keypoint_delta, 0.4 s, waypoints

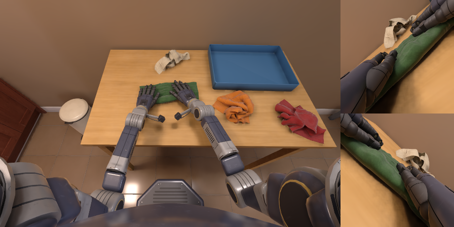R 55 696 484, -15 92 35, -37 -38 85, 31, tips 56 104 75, 27 143 97, 5 156 99, -18 145 97, -40 123 85. L -105 697 457, 5 93 37, -11 38 -92, 30, tips 55 -104 74, 26 -143 97, 4 -153 102, -18 -145 97, -40 -123 85. Base. Head 0 60. Camera 1522, 0 87 50, 100 0 0

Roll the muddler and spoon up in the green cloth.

R497503518504503492500501500t499500501i500499500m500501499r500500500l500499500 L499503517497503494499501502t501500501i500500500m500500500l500500500 B500500500
